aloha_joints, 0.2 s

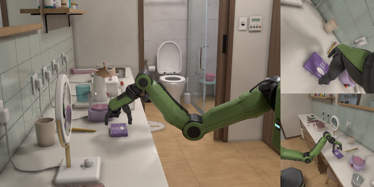R joints 57 14 84 -101 -17, 669 -313 44, 2 -31 -95, 100 2 1, 57, tips 15 -2 125, 15 96 125, 6 43 75, -10 40 66. Torso joints 463. Camera 676 952 482, -8 -97 -24, -100 8 -2
[0.991, 0.251, 1.470, -1.765, -0.290, 0.59, 0.015, -0.002, 0.125, 0.015, 0.096, 0.125, 0.006, 0.043, 0.075, -0.010, 0.040, 0.066, 0.463]

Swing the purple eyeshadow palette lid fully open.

[0.988, 0.249, 1.470, -1.762, -0.294, 0.59, 0.015, -0.002, 0.125, 0.015, 0.096, 0.125, 0.006, 0.043, 0.075, -0.010, 0.040, 0.066, 0.463]
